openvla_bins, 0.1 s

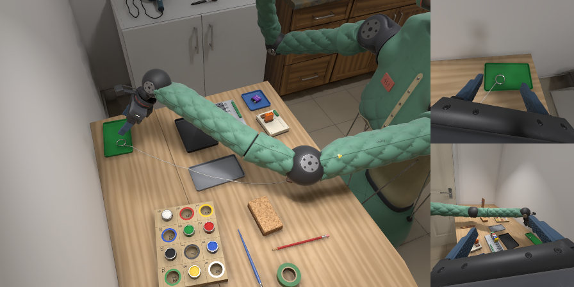R 128 -551 1184, -22 78 -58, -90 -39 -18, 110. L -306 -72 1137, -62 52 58, -1 -75 66, 80. Camera 1758, -1 -66 -75

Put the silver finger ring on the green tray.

128 128 128 128 128 128 255 132 124 124 128 128 128 185
